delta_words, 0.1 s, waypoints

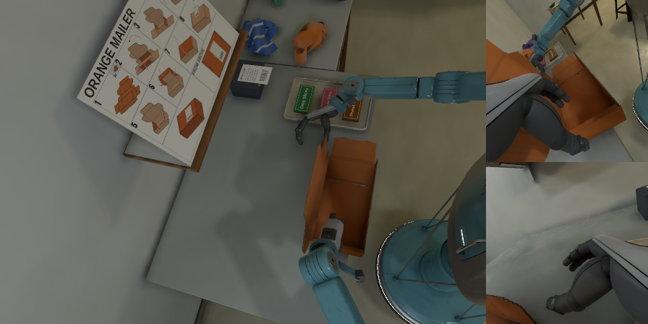R 31 1089 558, -24 43 -87, -96 0 27, 60, tips 15 9 125, 21 84 125, 4 84 126. L 70 1010 209, 11 99 -3, -19 -1 -98, 69, tips 15 -5 125, 21 -89 126, 4 -89 125. Base. Camera 1906, -17 89 41, 98 18 0

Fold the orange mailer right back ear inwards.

R right 0 tipaway 0t500500500i500500500m500501500 L right 20 down 17 away 72 tipaway 2 cw 5 tipleft 6 close 1t500501500i500500500m500501500 B500500500
